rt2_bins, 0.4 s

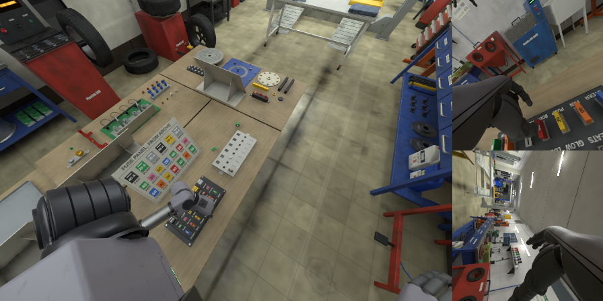R 509 -376 1270, 72 -62 -30, 67 53 52, 96, tips 15 -12 123, 26 105 124, 5 106 125, -16 106 122, -40 102 103. L 185 197 920, 0 0 -100, -46 89 1, 19, tips 15 -24 124, 23 -71 125, 5 -43 74, -11 -40 66, -27 -38 60. Base. Camera 201 51 1763, 31 38 -87, 78 -63 0

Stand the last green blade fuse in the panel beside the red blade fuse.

0 128 128 128 128 128 128 0 128 128 128 128 128 128 128 128 128 128 128 128 128 128 128 149 149 155 131 128 157 205 128 127 128 128 129 128 128 128 128 128 128 128 128 128 128 128 128 128
